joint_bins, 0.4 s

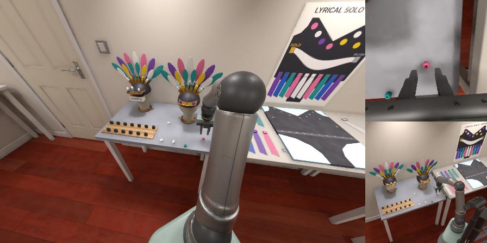R joints 43 21 11 109 -5 51 7, 432 -260 63, 0 0 -100, -59 -80 0, 32. Torso joints 330. Base. Head -27 40. Camera 8 111 612, 68 -35 -64, -45 -89 0

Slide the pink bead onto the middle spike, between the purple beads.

132 135 133 133 123 117 132 73 128 128 128 128 128 128
